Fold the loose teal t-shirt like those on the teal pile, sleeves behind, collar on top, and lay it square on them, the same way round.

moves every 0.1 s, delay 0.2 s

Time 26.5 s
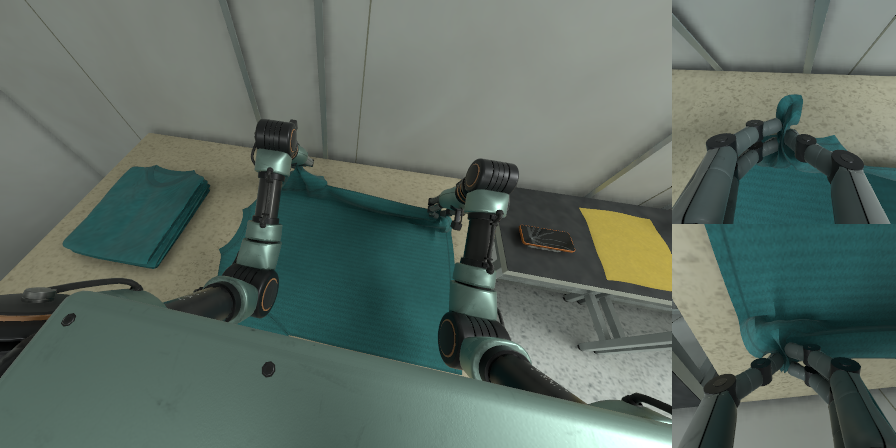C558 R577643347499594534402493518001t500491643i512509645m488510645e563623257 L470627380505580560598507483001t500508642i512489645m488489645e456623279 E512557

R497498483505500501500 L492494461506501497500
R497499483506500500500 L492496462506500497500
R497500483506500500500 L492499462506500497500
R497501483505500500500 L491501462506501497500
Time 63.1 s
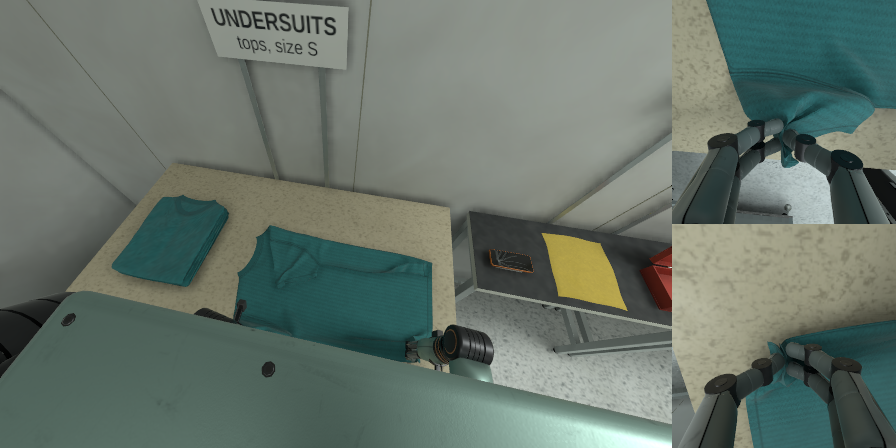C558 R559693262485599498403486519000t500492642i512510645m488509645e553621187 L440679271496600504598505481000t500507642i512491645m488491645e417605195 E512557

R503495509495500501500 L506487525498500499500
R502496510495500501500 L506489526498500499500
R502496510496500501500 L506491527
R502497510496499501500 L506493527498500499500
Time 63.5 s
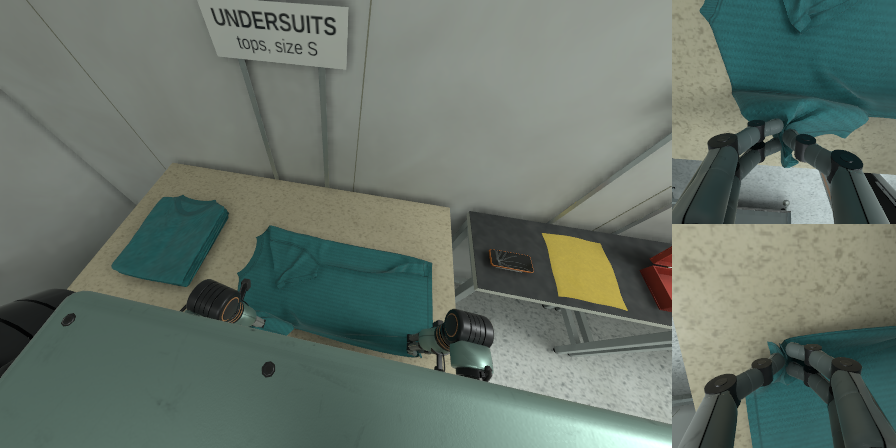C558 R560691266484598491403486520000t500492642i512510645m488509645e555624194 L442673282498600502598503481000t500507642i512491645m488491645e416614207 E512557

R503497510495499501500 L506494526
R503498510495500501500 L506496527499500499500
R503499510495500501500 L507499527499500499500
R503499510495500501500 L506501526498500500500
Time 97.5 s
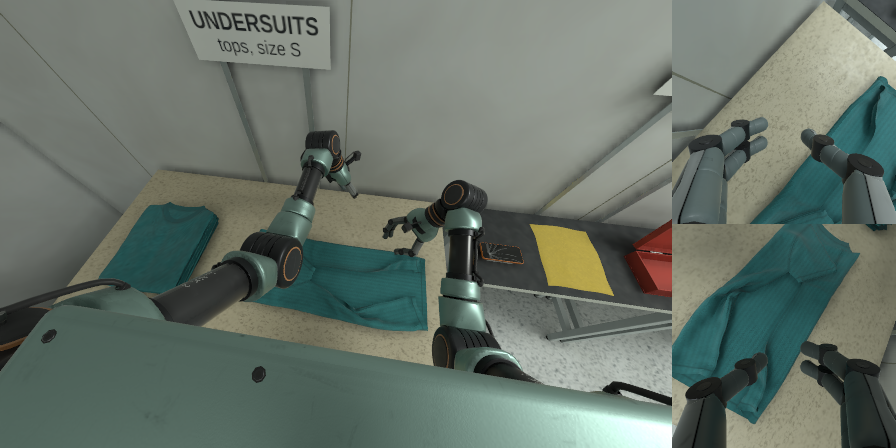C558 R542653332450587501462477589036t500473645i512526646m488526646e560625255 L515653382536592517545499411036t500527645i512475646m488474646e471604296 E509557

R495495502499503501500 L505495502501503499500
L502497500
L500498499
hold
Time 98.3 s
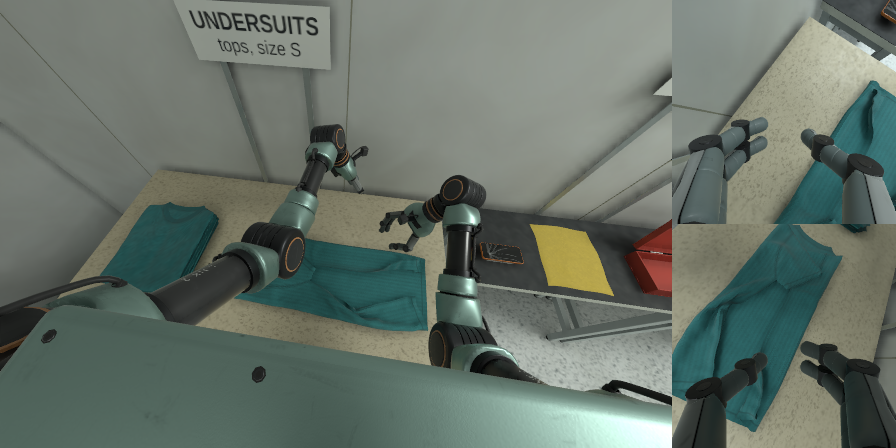C558 R540651333448586502466477591036t500473645i512526646m488526646e559625257 L518652384538591517540500408036t500527645i512475646m488474646e471602297 E509557

B489512459
B486516446
B484519437
L499498498 B483521431
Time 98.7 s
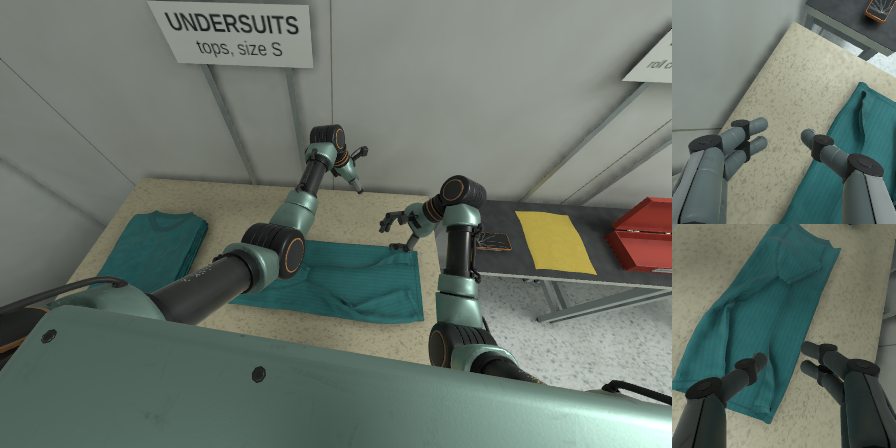C558 R540651333448586502466477591036t500473645i512526646m488526646e559625258 L518651383538591517540500408036t500527645i512475646m488474646e470602297 E509557

B482522426
B481523424
B482522427
B483520431
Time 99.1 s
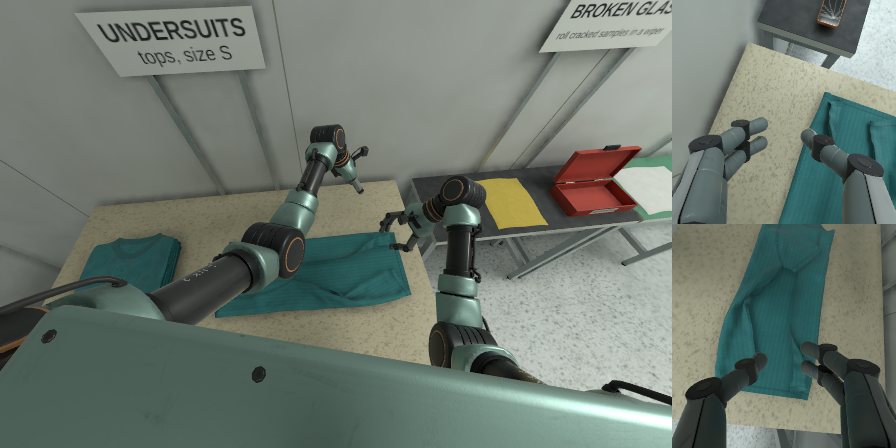C558 R540651333448586502466477591036t500473645i512526646m488526646e559625259 L518652384538591517540500408036t500527645i512475646m488474646e470602298 E509557

B485518439
B487515450
B491511462
B494507475
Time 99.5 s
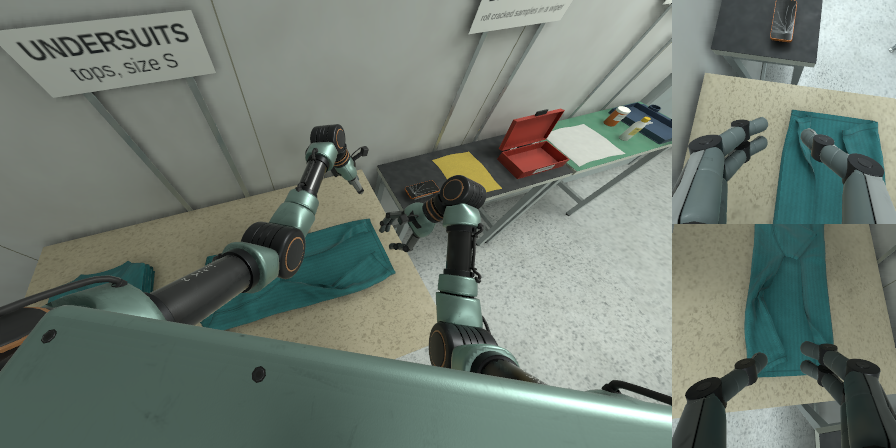C558 R540651334448586502466477591036t500473645i512526646m488526646e559625257 L518651384538591517540500408036t500527645i512475646m488474646e471602298 E509557

hold
hold
hold
hold
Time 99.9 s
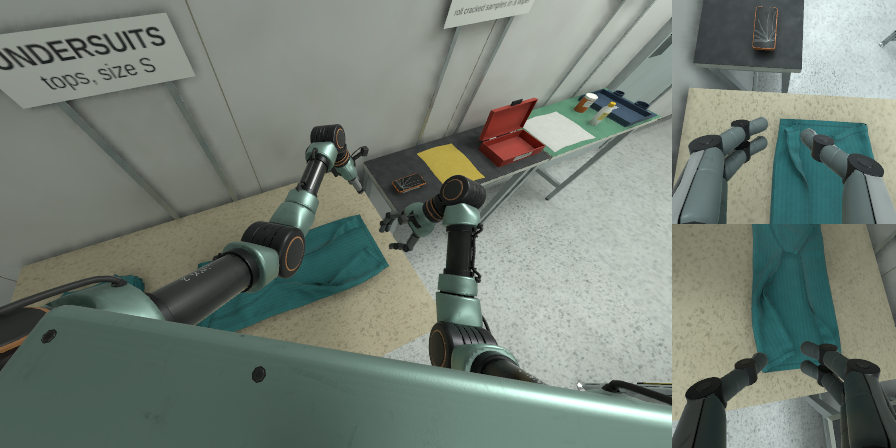C558 R540651334448586502466477591036t500473645i512526646m488526646e559624257 L518651384538591517540500408036t500527645i512475646m488474646e471602298 E509557

hold
hold
R499500499 L499500498
R500505499e501505502 L499505499e499504502
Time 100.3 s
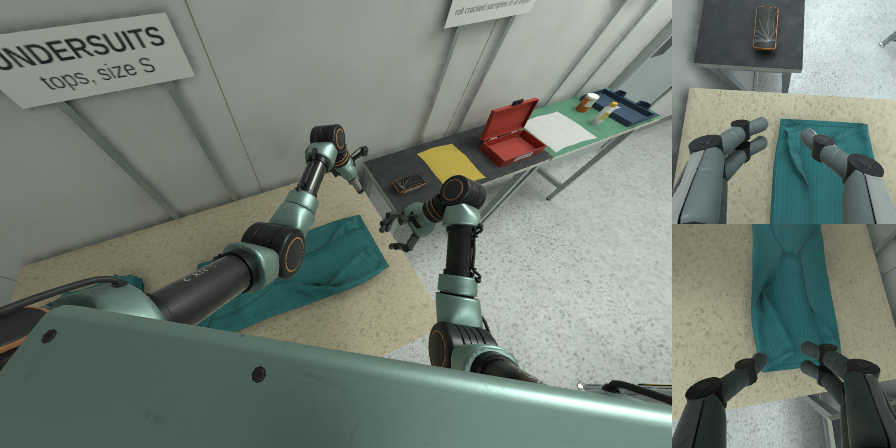C558 R540651333448586502466477591036t500473645i512526646m488526646e559625257 L518651384538591517540500408036t500527645i512475646m488474646e471602298 E509557

R500512499e501513502 L499512499e499511502
R500519499e501519501 L500518499e500517502
R499523500e500521501 L500523499e499519502
R499525499e500521501 L500525499e499520502
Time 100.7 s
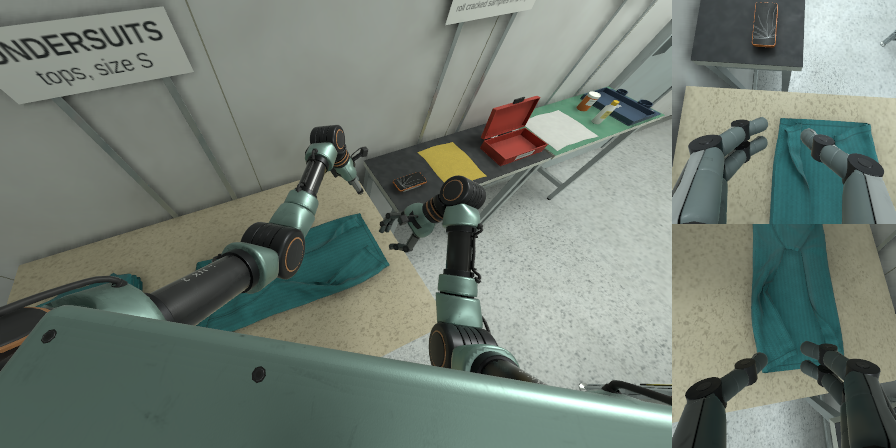C558 R540652333448586502466477591036t500473645i512526646m488526646e559623256 L518652384538591517540500408036t500527645i512475646m488474646e471601298 E509557

R499524499e501522500 L499524499e499520502
R500521499e501521501 L499521499e499520502
R500520499e501521502 L499519499e500519502
R500519499e501520502 L500518499e500519502
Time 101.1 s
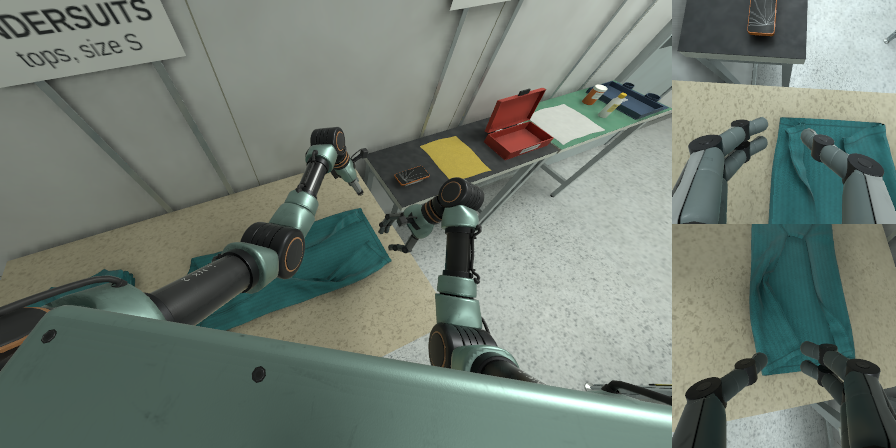C558 R540653334448586502466477591036t500473645i512526646m488526646e559625256 L518653384538591517540500408036t500527645i512475646m488474646e471602298 E509557

R500519499e500520502 L500519499e500519502
R500519499e500520501 L500520498e500519502
R499519499e500520502 L499519498e500519502
R499520499e500520501 L499519499e500519502
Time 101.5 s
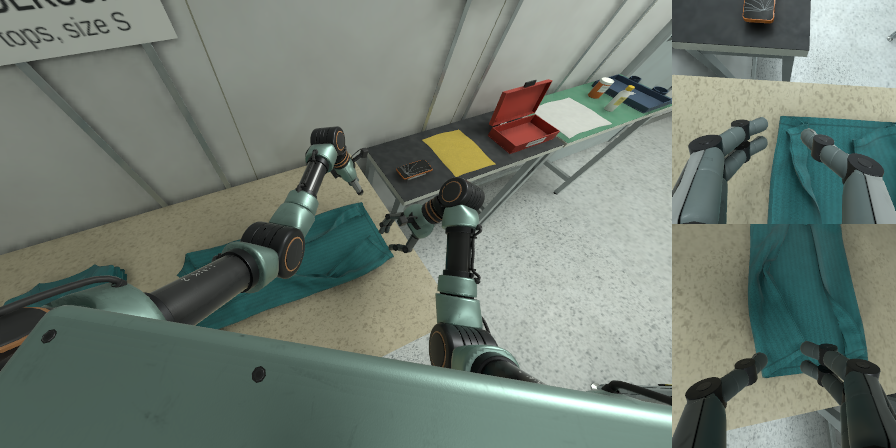C558 R540653334448586502466477591036t500473645i512526646m488526646e559625256 L518653384538591517540500408036t500527645i512475646m488474646e471602298 E509557

R499519499e500520502 L499518499e500518502
R500518499e501520502 L500518499e500519502
R500514499e501520503 L500515499e500519502
R500509499e501515503 L500509499e500514502
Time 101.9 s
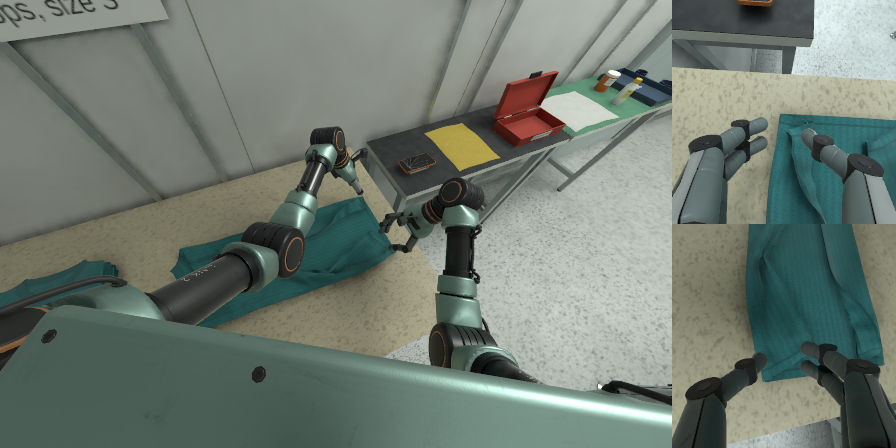C558 R540653334448586502466477591036t500473645i512526646m488526646e559625256 L518653384538591517540500408036t500527645i512475646m488474646e471602298 E509557

hold
hold
L499499498
hold
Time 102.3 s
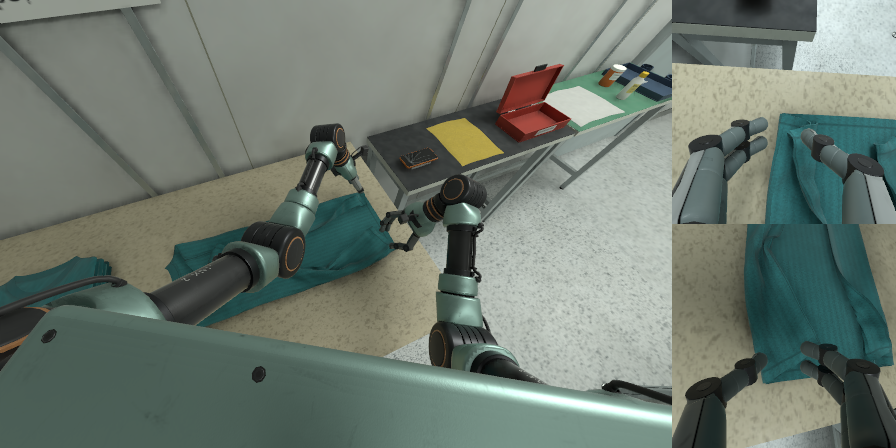C558 R540651334448586502466477591036t500473645i512526646m488526646e559625257 L518651384538591517540500408036t500527645i512475646m488474646e471602298 E509557

hold
R500502498500500499500 L500502499
R501505497500500498500 L500505498
R501509496500500497500 L500508498
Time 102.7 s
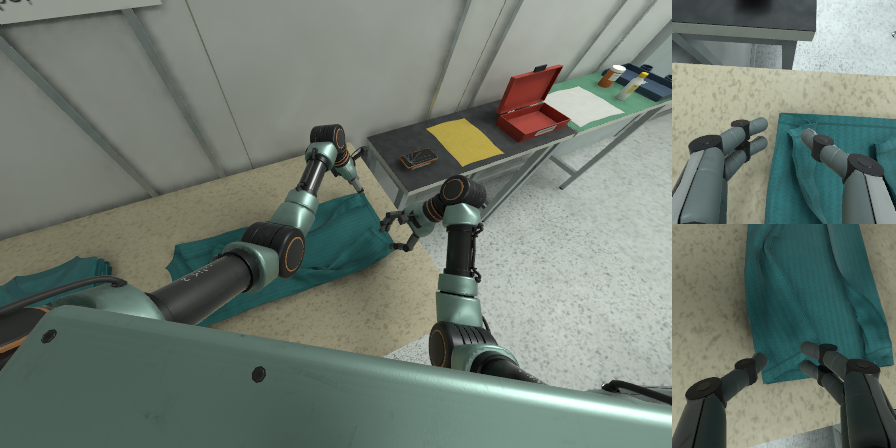C558 R540652333449586502466478591036t500473645i512526646m488526646e559625256 L518652384538591517540500408036t500527645i512475646m488474646e471602298 E509557

R501511495499500497500 L501510498500500501500
R502512494499499497500 L501511498
R502512495500499496500 L502510498
R501510496500500497500 L501508498
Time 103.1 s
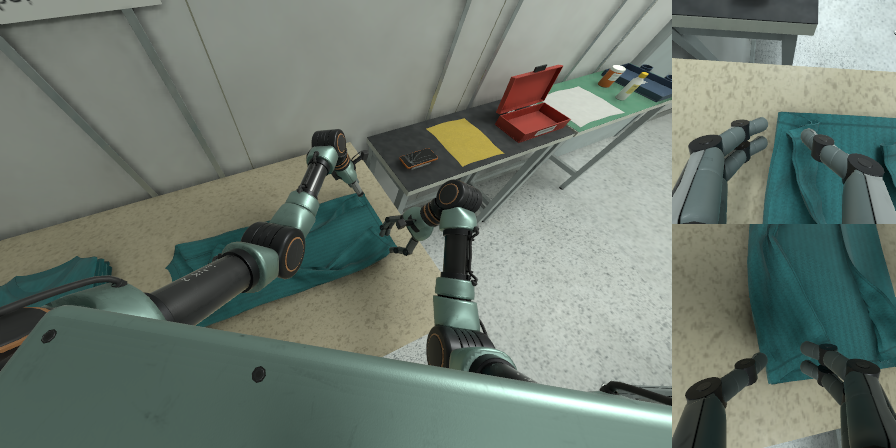C558 R541656332452588501465480591036t500473645i512526646m488526646e558625255 L518656384537591517540500408036t500527645i512475646m488474646e471602298 E509557

R501507496500500498500 L500506498
R501506498500500499500 L500507498
R500507499 L500508499
R500508499 L499507499
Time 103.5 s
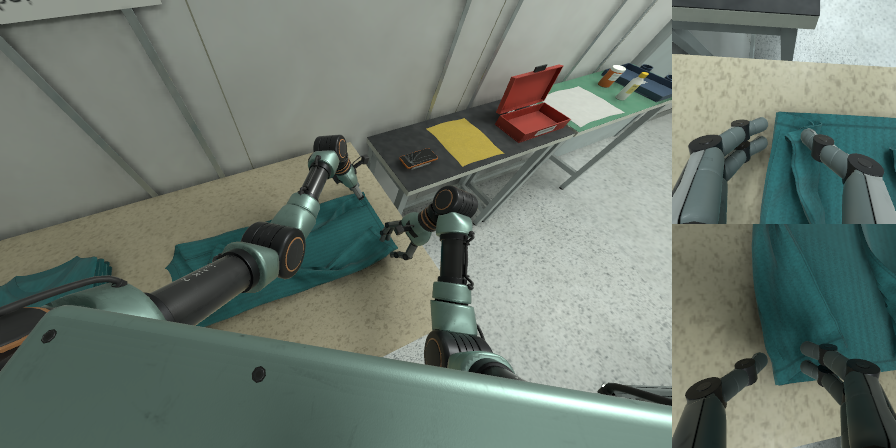C558 R542660331455589501464481591036t500473645i512526646m488526646e557626253 L519660383537591517540500408036t500527645i512475646m488474646e471602298 E509557

R499507499 L499506499
R499506499 L499506498
R499504499 L500504499
R500504499 L500503499
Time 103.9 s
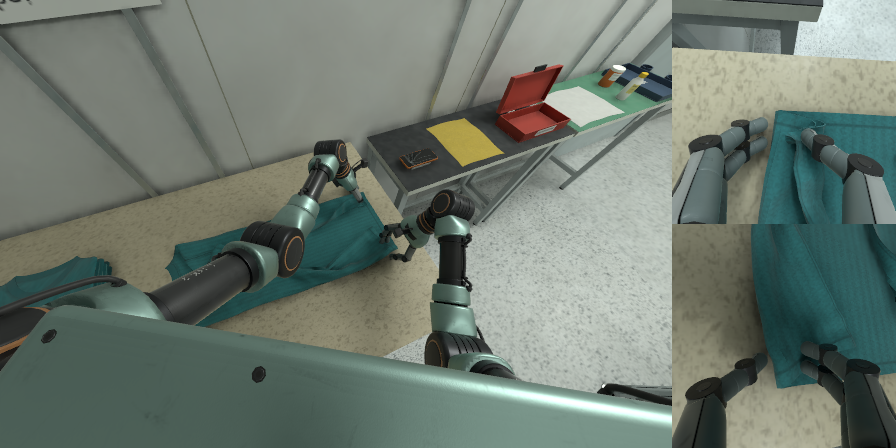C558 R541663331455589501464481591035t500473645i512526646m488526646e557626253 L519663383537591517540500408036t500527645i512475646m488474646e471602298 E509557

R500505500 Lt500498500i500501500m500502500
R499504501t500503500i500497500m500497500 L500502498t500496500i500503500m500503500
R499504502t500509498i500493498m500493498 Lt500490497i500508498m500508498
R499504503t500517494i500486496m500486496 L501502497t500482494i500515496m500515496
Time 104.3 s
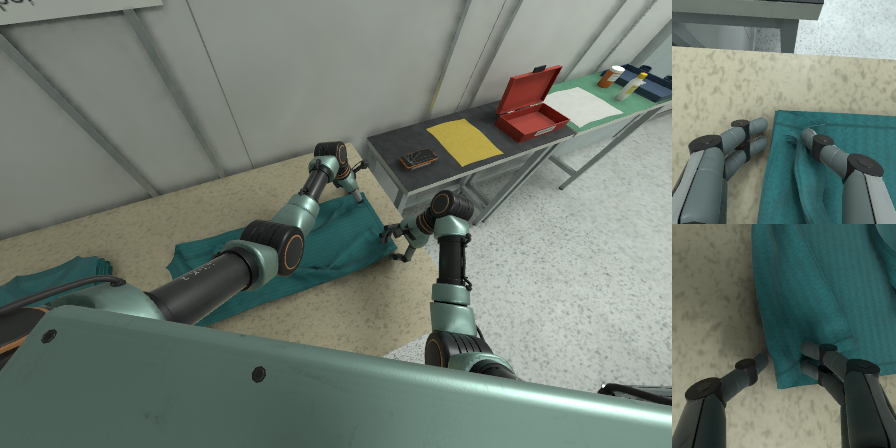C558 R542664331456590500464482591033t500475644i512525646m488525646e557626254 L519664384538591517540501408032t500525645i512476646m488475646e471601299 E509557

R498503503t500519493i500484495m500484495 L501502496t500480493i500516495m500517495
Rt500523490i500480493m500479493 L501501496499500500500t500479491i500518494m500518494
R499500499t500516494m500483495 L501499496t500486495m500513496
R499500500t500509497i500491498m500488497 L501499496t500494499i500507499m500508499
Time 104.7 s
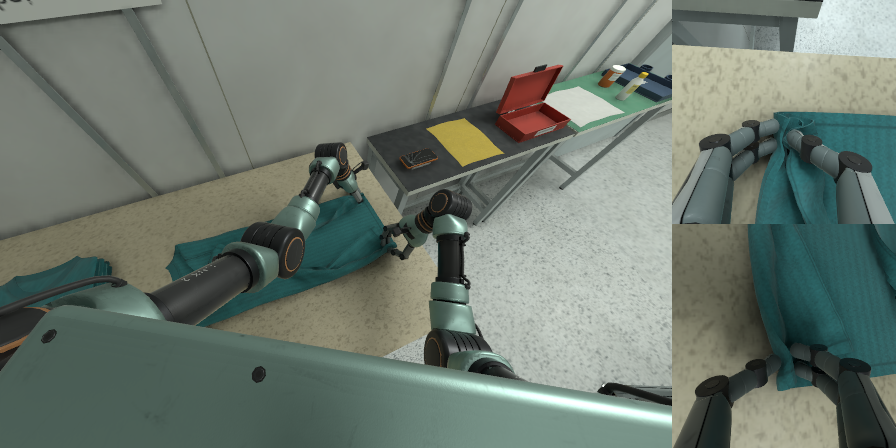C558 R541664332455589501464481591001t500493638i512510642m488513642e557626253 L519664382537591516540500408000t500507639i512491642m488489642e471602298 E509557

R499500501t500507498i500492498m500491498 L501499496t500499501i500502501m500504500
R499501501t500506498i500492498m500492498 Lt500504503i500499502m500501501
R499501501t500508498m500492498 L501501497t500503503
R498501501i500491497m500492498 L501501497t500501502i500500501m500502501
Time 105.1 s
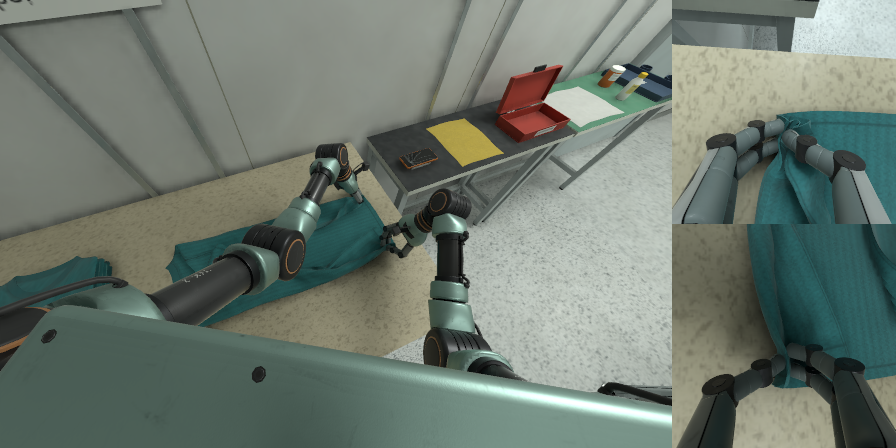C558 R541664333455589501464481591000t500493640i512510644m488510643e556625254 L520664382537591516540500408000t500507641i512492644m488490644e472603297 E509557

R498501502t500511495i500489496m500489497 L501501496t500497500i500503500m500504500
Rt500514493i500486494m500487495 L501502496t500491496i500508497m500509497
R499501501t500516491i500484493m500485494 L501502496t500488494i500511496m500512496
R499501502t500519490i500483492m500484493 L501502496t500486493i500512495m500514495
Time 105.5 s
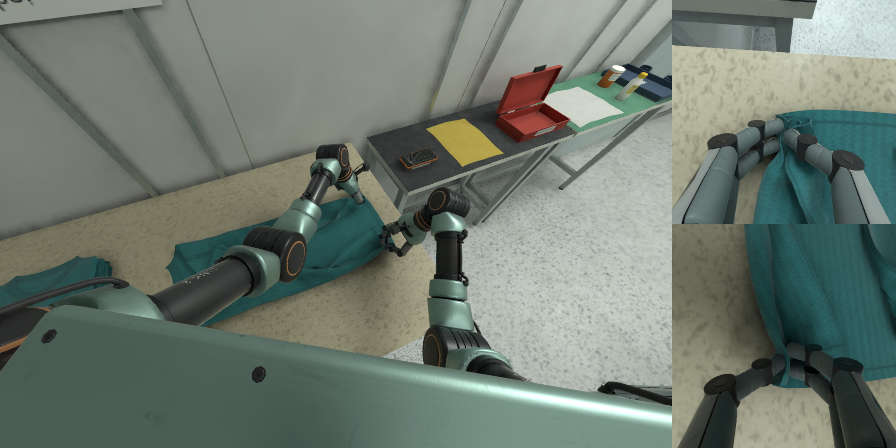C558 R540664334455589501464481591000t500493641i512510644m488509644e556625255 L520664381537591517540500408000t500507642i512493644m488491644e472603296 E509557

R499501502i500483492m500483493 L501502496i500511495m500513495
R499501501
Rt500518490 Lt500488494i500510496m500511496
Rt500519489i500482492 Lt500485493i500512495m500514495
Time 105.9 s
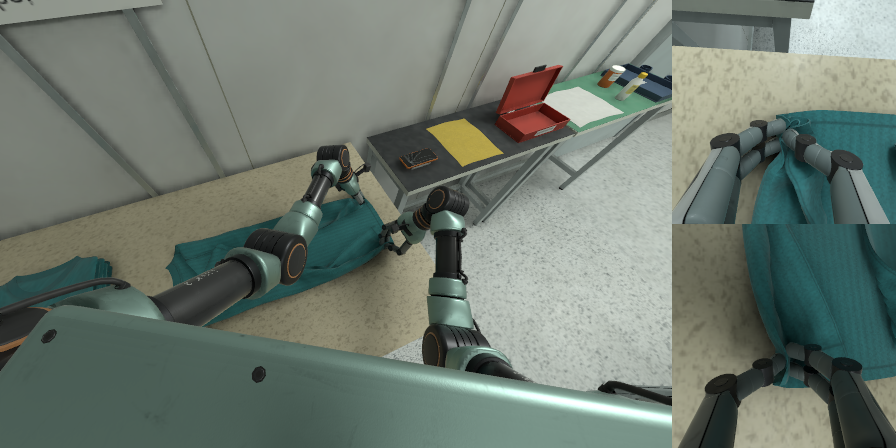C558 R540664335455589501464481591000t500493642i512509645m488509644e556625256 L521664380537591517540500408000t500506642i512494644m488492645e472604296 E509557

Rm500482492 Lt500480488i500516492m500518492
Rt500520488i500481491 Lt500479487i500517491m500519491
Lt500478487i500518491m500520491
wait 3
Lm500519490
hold
hold
R499500499 L499501498
R499497499500500501500 L499498498
R499492499500500503500m500482491 L498493498500500499500
R499487499500500505500 L497487498501500498500t500480489i500517492m500518492
R498483498501500506500t500516491i500485493m500486493 L496482497501500498500t500486492i500512494m500513494
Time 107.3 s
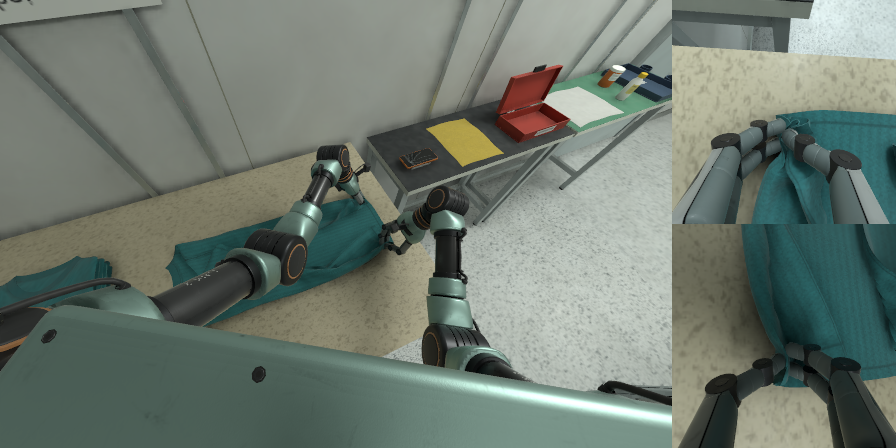C558 R540662334454589501464480591000t500493642i512509645m488509645e556625256 L520663380538591516540500408000t500506642i512494645m488493645e472604294 E509557

R498481498501500507500t500510495i500490496m500490496 L496479497501500498500t500491496i500508497m500509497
R497481498501500507500t500506498i500493498m500494498 L496479497501500498500t500492497i500507497m500508497
R497481498501500507500 L495481498501500497500
R496481497501501507500m500493497 L494481498501500497500
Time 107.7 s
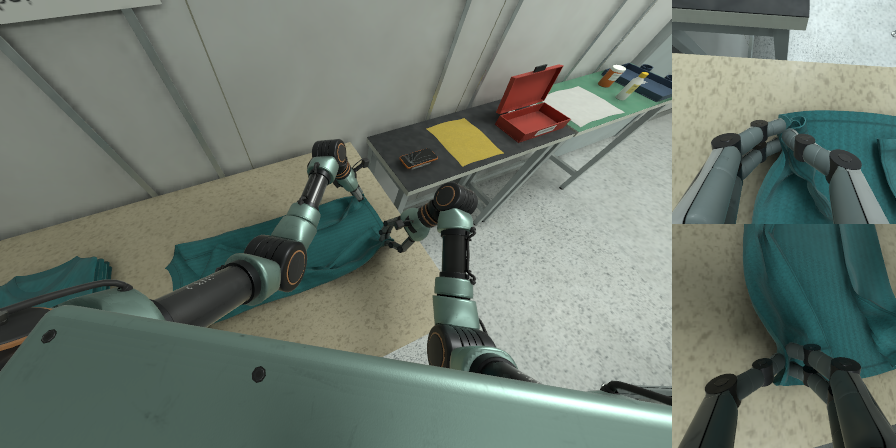C558 R539656334446584502466476591000t500493642i512510645m488509645e560625256 L519656379540590518540500408000t500507643i512494645m488492646e472607292 E509557

R495481497501501506500t500508497i500492497 L493480497501500497500t500491496m500509496
R494482496501500506500m500492497 L493481496501500497500i500508497
R494482496501500506500 L493481497501500497500
R493483496501500506500 L492482497501500498500
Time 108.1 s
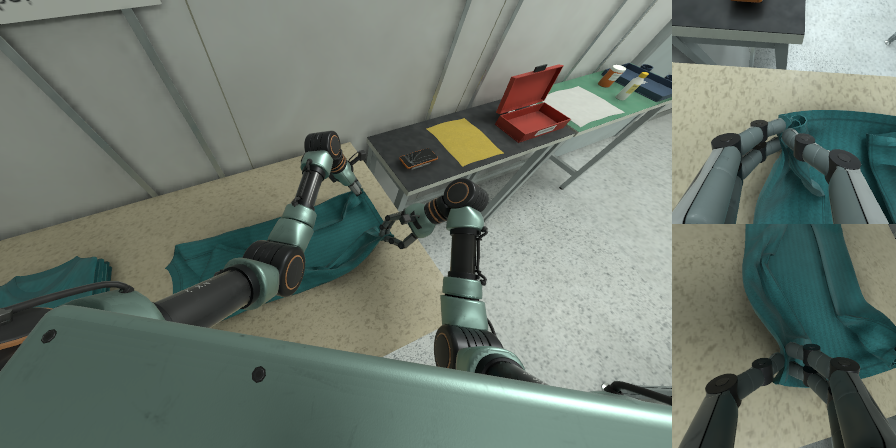C558 R537647333438578504470472591000t500493643i512509646m488509645e562625255 L516647378544587519540500408000t500507643i512494645m488492646e470609290 E509557

R492483496501500506500 L492482496501500498500
R492483495501500506500 L491483495502500497500
R491483495501500506500 L490483495502500497500
R490484495501500506500i500491497 L489483494501500497500
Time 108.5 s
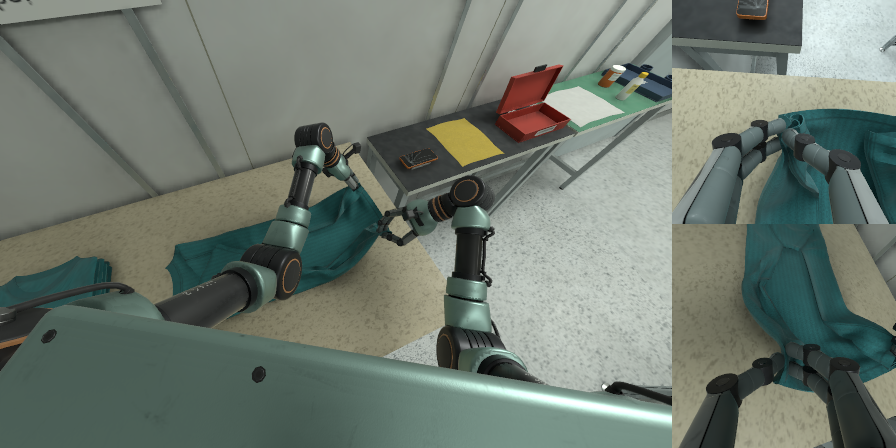C558 R533640332431573505472468591000t500493643i512509646m488509645e563625255 L513640377547585521541500409000t500507643i512494645m488492646e469611289 E509557

R490484495501500506500m500492497 L488484494501500497500
R491486495501500505500t500509496i500491496 L490486495501500497500
R492489495501500504500m500491497 L491488495
R493492496500500504500 L493491496500500499500
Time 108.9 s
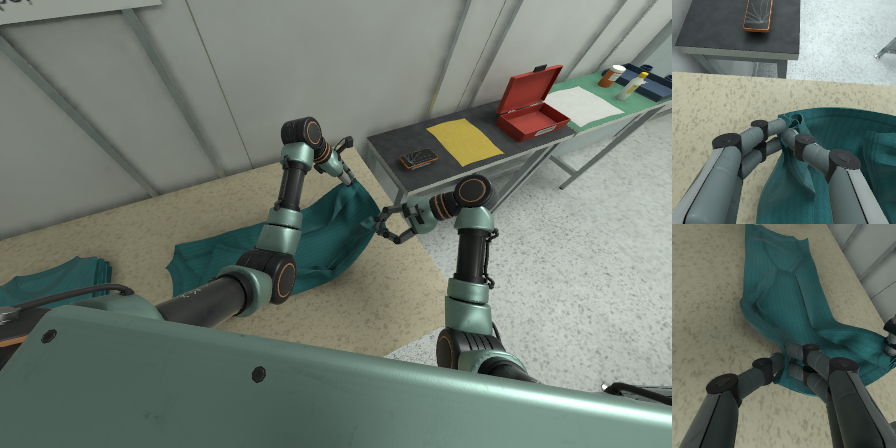C558 R530634330426567506475465590000t500493643i512509646m488509645e562626254 L509634375551583523541500409000t500507643i512494645m488492646e465613288 E509557

R496494497 L496494497
R498496499500500501500
hold
hold
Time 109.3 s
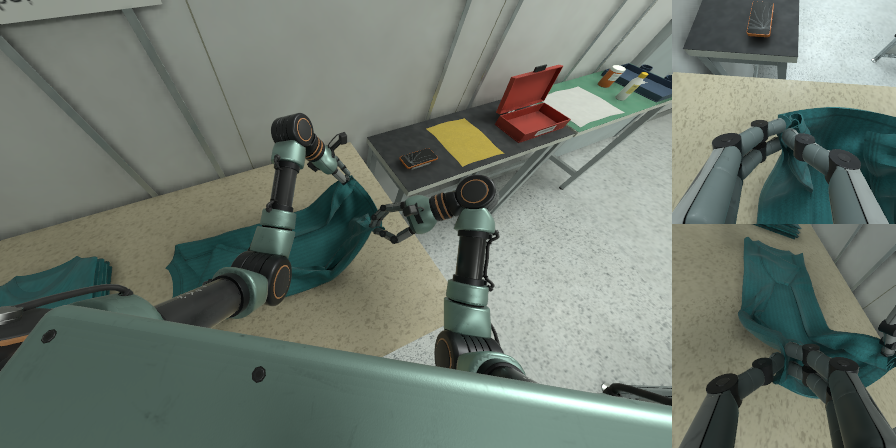C558 R528631329424564506477464590000t500493643i512509646m488508646e561626253 L507631374552582523541500409000t500507643i512494645m488492646e464613288 E509557

L500499500501500499500
hold
L499499499
hold
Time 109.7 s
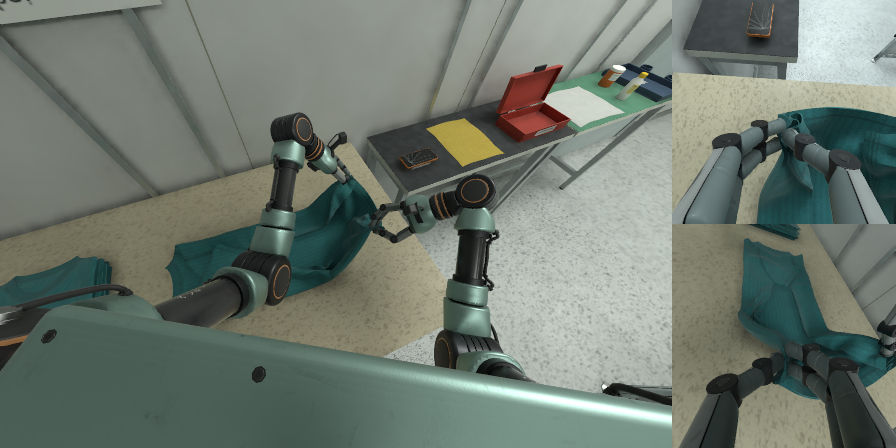C558 R527631329423564506477463590000t500492643i512509646m488508646e561626253 L507631374553582523541500409000t500507643i512494645m488492646e464614288 E509557

hold
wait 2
B500501500
B497505500
B492513500
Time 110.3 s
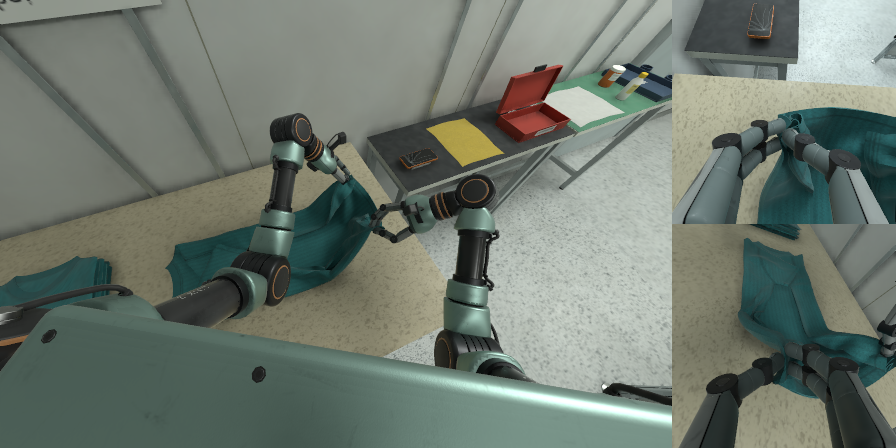C558 R527631329423564506477463590000t500492643i512509646m488508646e561626253 L507631374553582523541500409000t500507643i512494645m488492646e463614288 E509557

R498499498 B486522500
B481530500
B476537500
B473543500
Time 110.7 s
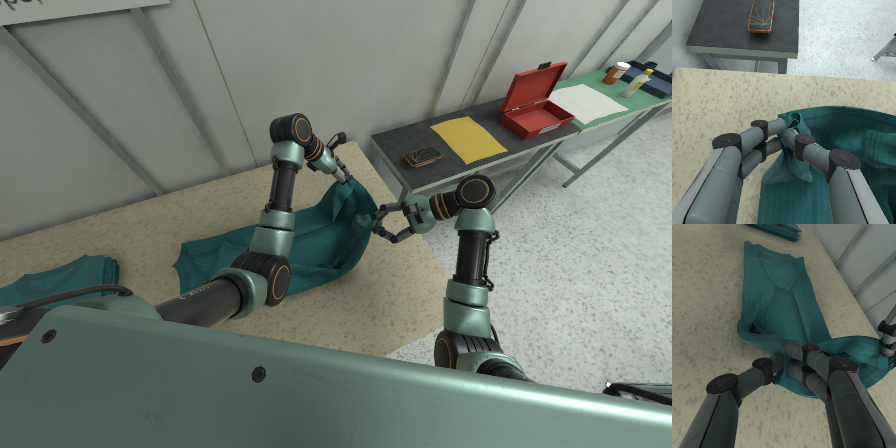C558 R527631329423564506477463590000t500493643i512509646m488508646e560626253 L506631374552582523541500409000t500507643i512494645m488492646e462614287 E508557

B469549500
B466553500
B464557501
B464558501
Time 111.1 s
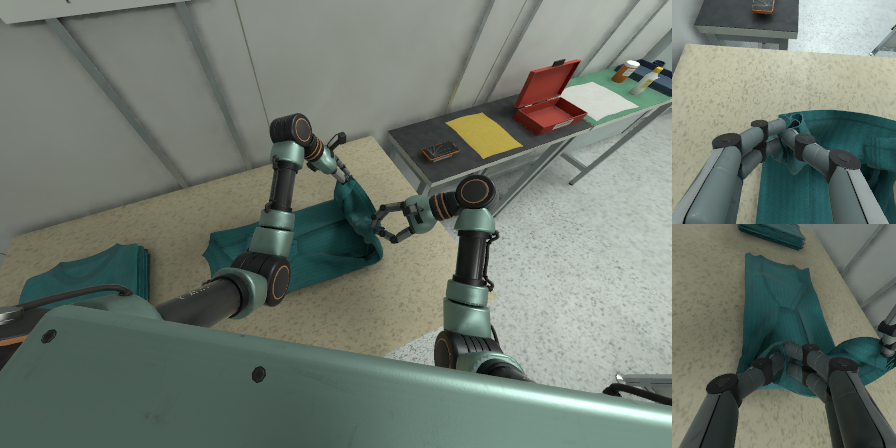C558 R527631329423564506477464590000t500493643i512509646m488508646e560626253 L506631374552582523541500409000t500507643i512494645m488492646e463614287 E508557

L500499499 B462560500
B462560500
B463559500
B465555500
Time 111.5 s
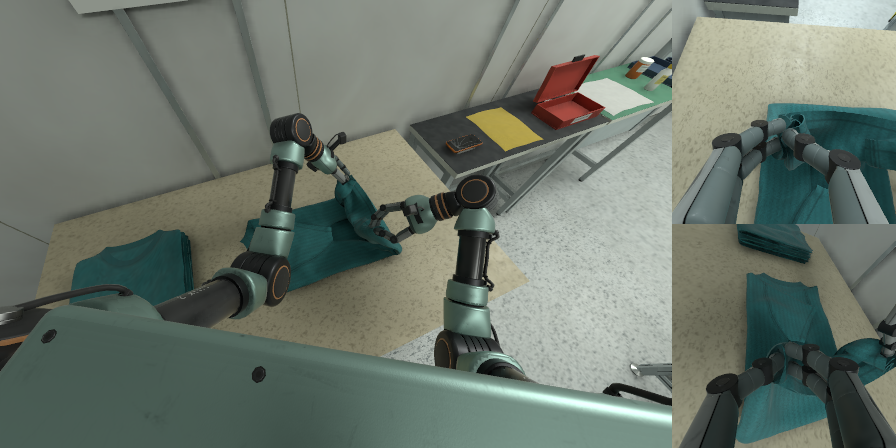C558 R527631329423564506477463590000t500493643i512509646m488508646e565626255 L507631374553582523541500409000t500507643i512494645m488492646e467614289 E509557

B468550500
B471546501
B475541501
B479534500
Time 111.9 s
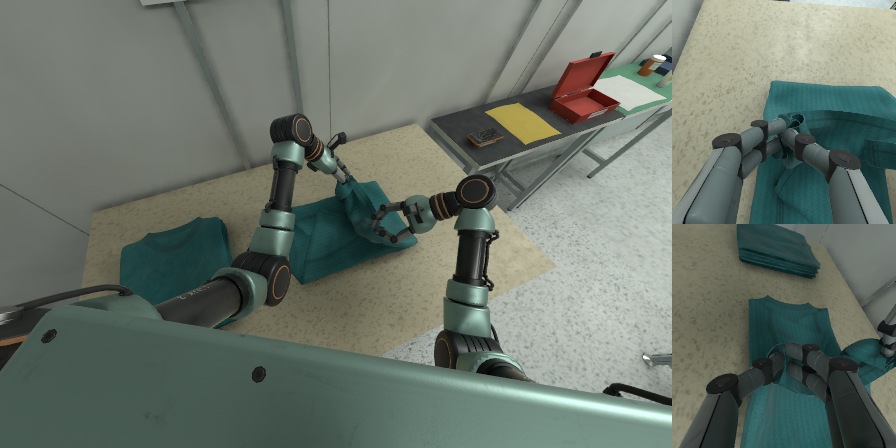C558 R528631329424564506477463590000t500493643i512509646m488508646e564626255 L507631374553582523541500409000t500507643i512494645m488492646e466614289 E509557

B483527500
B488519500
B494510500
hold
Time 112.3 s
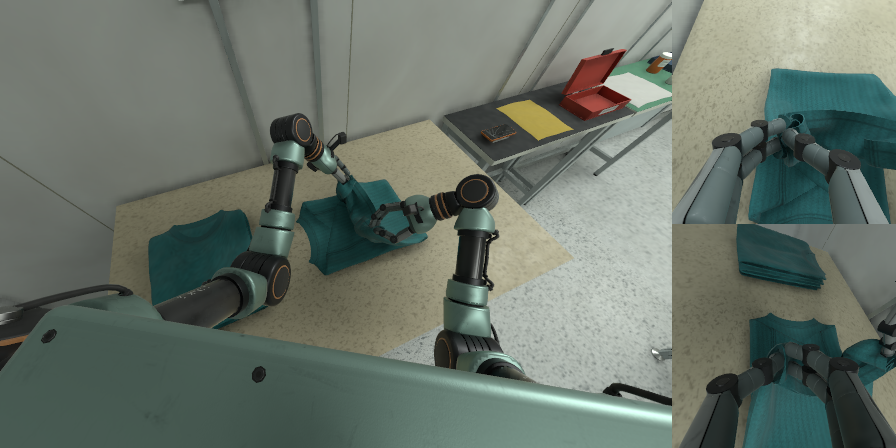C558 R528631329424564506476463590000t500493643i512509646m488508646e563626254 L507631375553582523541500409000t500507643i512494645m488492646e466614289 E509557

hold
hold
hold
hold
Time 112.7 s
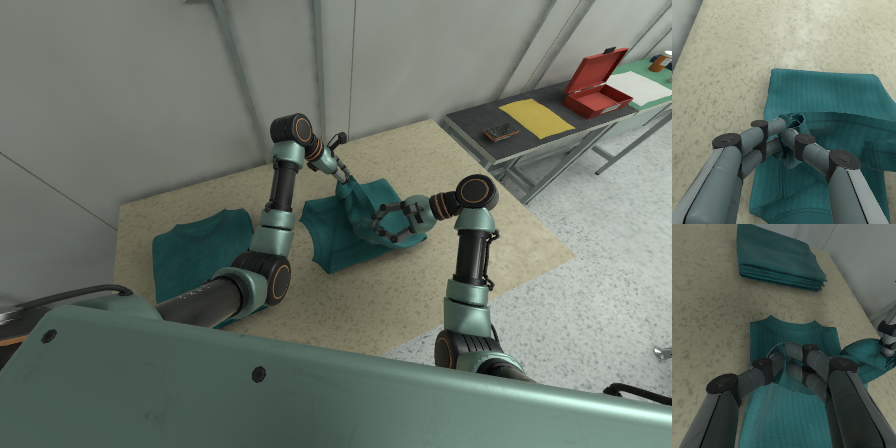C558 R527631329423564506477464590000t500493643i512509646m488508646e561626253 L507631374553582523541500409000t500507643i512494645m488492646e463614288 E509557

hold
hold
hold
hold
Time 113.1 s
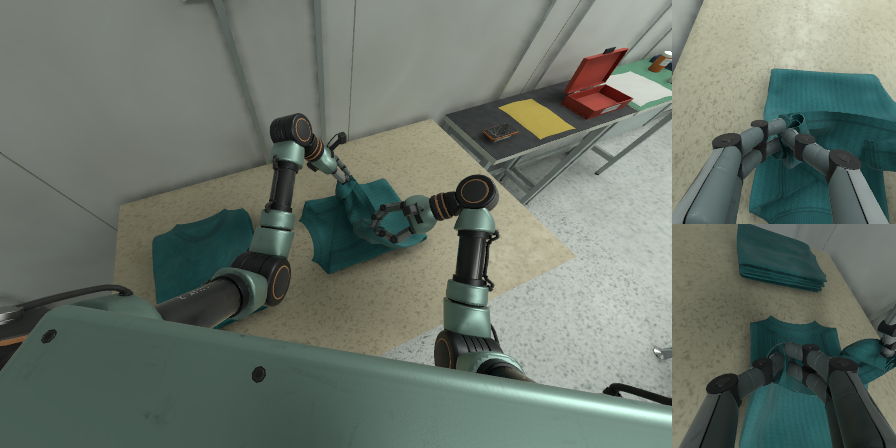C558 R528631329423564506477463590000t500493643i512509646m488508646e562626253 L507631374553582523541500409000t500507643i512494645m488492646e464614288 E509557

hold
hold
R499501498 L498501498501500499500
R498504498499500500500 L497504498501500497500
R496508497498499499500 L495508498502500495500
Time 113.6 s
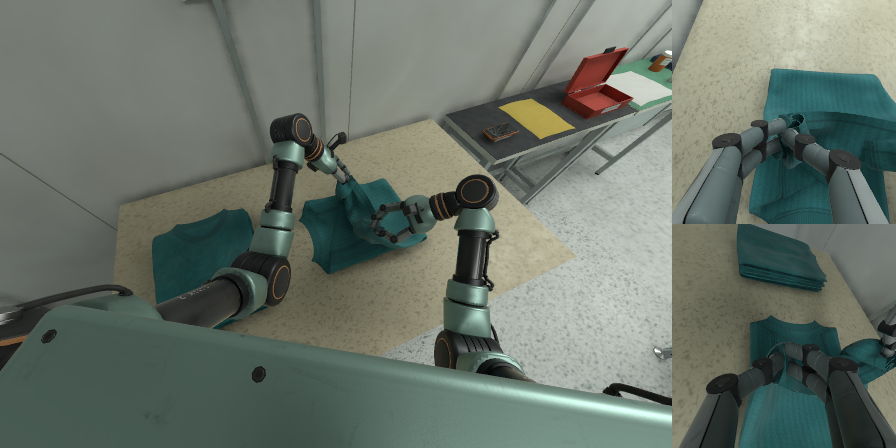C558 R528631329423564506477463590000t500493643i512509646m488508646e561626253 L507631374553582524541500409000t500507643i512494645m488492646e463614287 E509557

R494510496497499499500 L492511498503500493500
R493512496497499499500 L491513497504500491500
R494513496497499499500 L491513497504500491500
R495514496497498499500 L492514497504500491500
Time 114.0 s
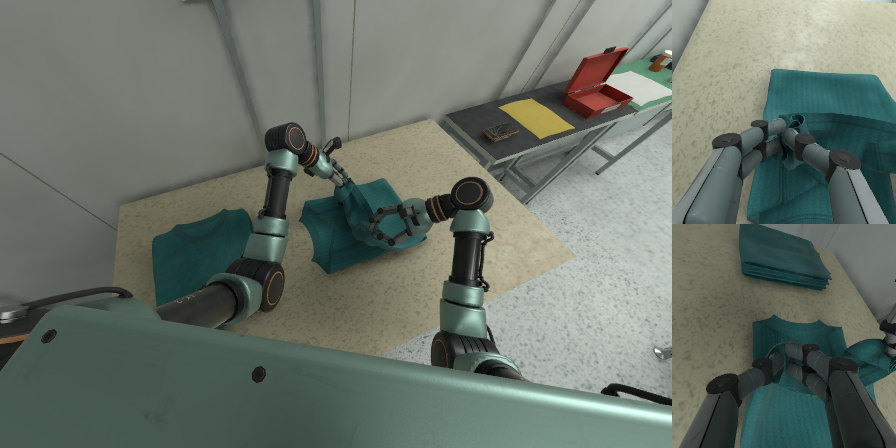C558 R526635328424565503475467591000t500492643i512509646m488508646e559626252 L505635374559576526541500409000t500507643i512494645m488492646e457618283 E509557

R495514496497498499500 L493514497504500491500
R495514496497499499500 L494515497504501491500
R496514496497499500500 L494515498504500491500
R497513497497499500500 L495515498504500491500
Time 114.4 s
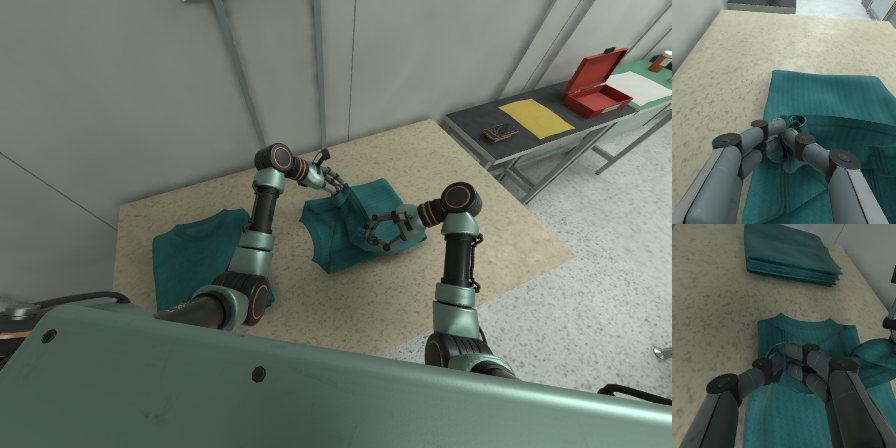C558 R524642327425566498473471592000t500492643i512509646m488508646e556626252 L502641373569566530540500409000t500507643i512494646m488492646e449622278 E509557

R497514497497499500500 L495515498504500491500
R497514497497499500500 L495514498504500491500
R497513497497498500500 L496514498504500492500
R498509498 L497511498503500494500
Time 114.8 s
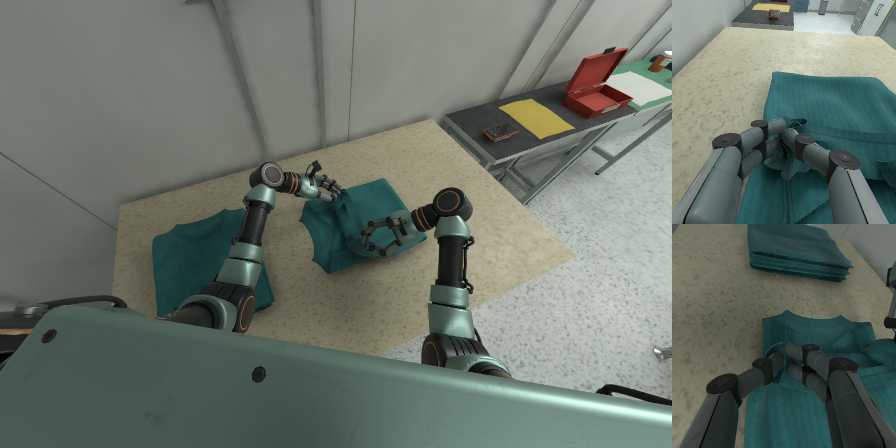C558 R522649325425566493471476593000t500492643i512509646m488508646e555626252 L500649373578553534540500408000t500507643i512494646m488492646e444624274 E509557

R499505498499499500500 L498507499502500496500
R500503498 L499502499
hold
hold
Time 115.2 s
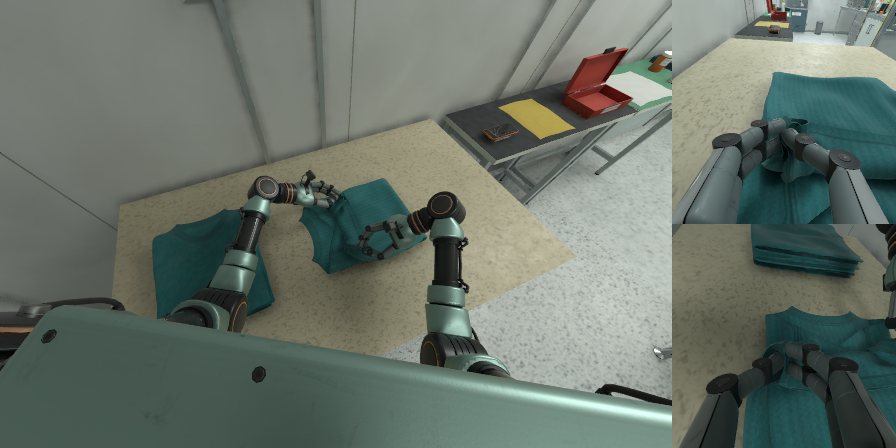C558 R521652325425565491469478593000t500492643i512509646m488508646e555626252 L499652372581547535540500408000t500507643i512494646m488492646e442625272 E509557

hold
L500499499
hold
Rt500507497i500493497m500493497 L500499500t500493497i500506497m500507497
R501499498t500501500i500499499m500499499 Lt500499500i500500499m500501499
R501499497t500492502i500506501m500506501 L499499501t500509502i500492501m500493501
R501499496t500493502i500505501m500505501 L499499501t500507502i500494501m500496501
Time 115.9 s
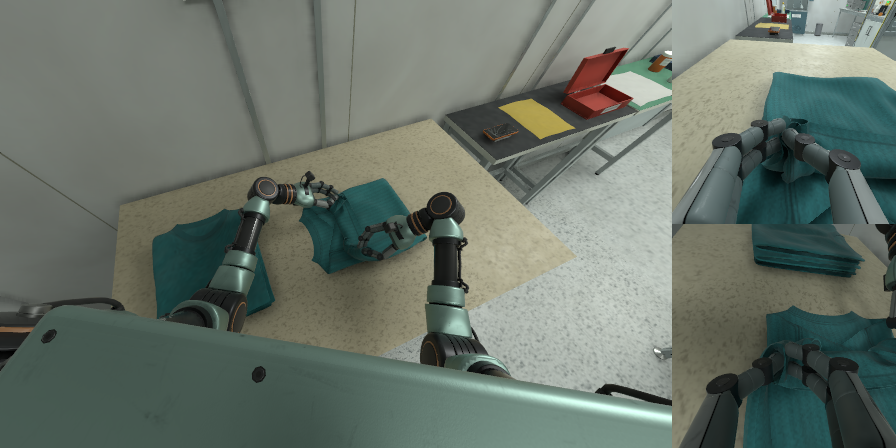C558 R521652325425565491469478593000t500492643i512509646m488508646e555626252 L499652373581547535540500408000t500507643i512494646m488492646e442625273 E509557

R501499496t500485502i500512501m500512501 L499498502t500515502i500487501m500488501
R501499497t500495501i500504500m500504500 Lt500505501i500496501m500497501
R501499497t500491500i500509500m500510500 L499499501t500510500i500490500m500490500
R501499497t500499500i500502500m500502500 L499500501t500501500i500497500m500498500
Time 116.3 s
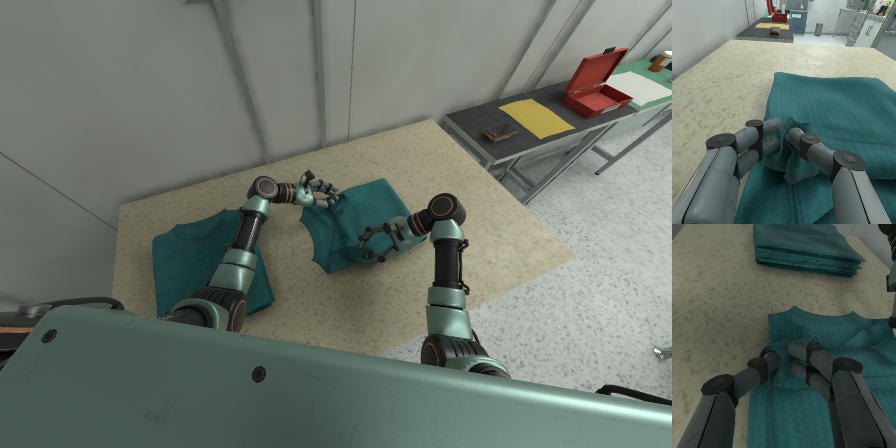C558 R522652324425565491469478593020t500481646i512517647m488517647e555626251 L498652374581547535540500408018t500519646i512484647m488483647e441624274 E509557

R501499497t500491500i500510500m500510500 L499499501t500509500i500490500m500490500
R501499497t500498500i500502500m500502500 L499499501t500502500i500498500m500498500
R502497498t500490500i500510500m500510500 L499497501499500501500t500510500i500490500m500490500
R503495500501501499500t500491500i500509500m500509500 L500494500499500503500t500509500i500490500m500490500
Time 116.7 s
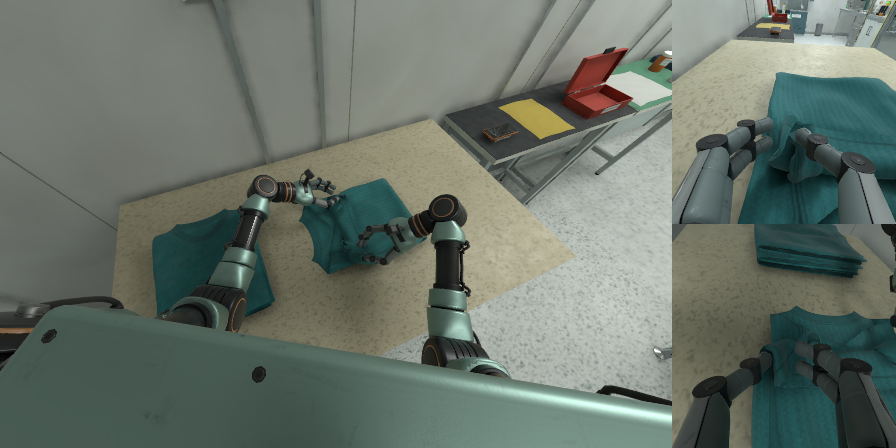C558 R522652323425565491469478593032t500475646i512524647m488524647e555627250 L498652374581547535540500408031t500525646i512477647m488477647e441624274 E509557

R504491502502501499500 L500489499498500506500t500509500
R506487503503502499500 L501486499497500508500
R508485504504502499500 L501484499496500509500
R508485505504501499500 L500484499495500510500
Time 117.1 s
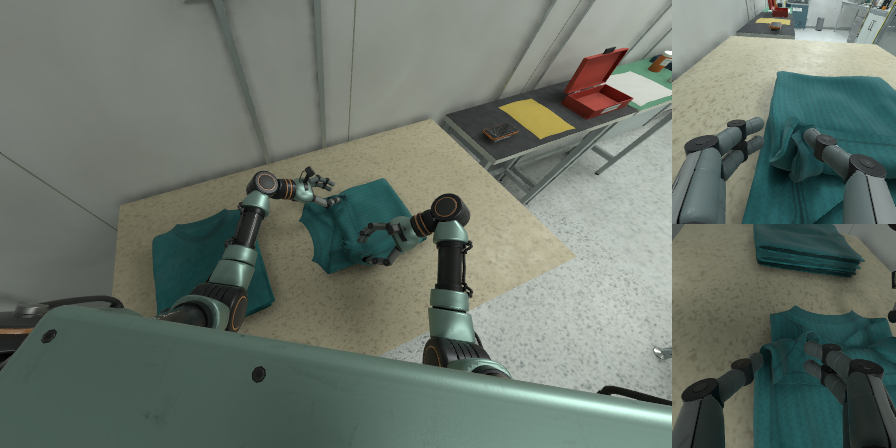C558 R524649324426567494471476593049t500467646i512532647m488532647e557627250 L497649375577554534540500408049t500534646i512468647m488468647e443623276 E509557

R508484505504501499500 L500482499495500511500
R508484504504502498500 L500483499496500510500
R507485504504502498500 L500484499496500510500
R507485504504502499500 L500484499496500510500
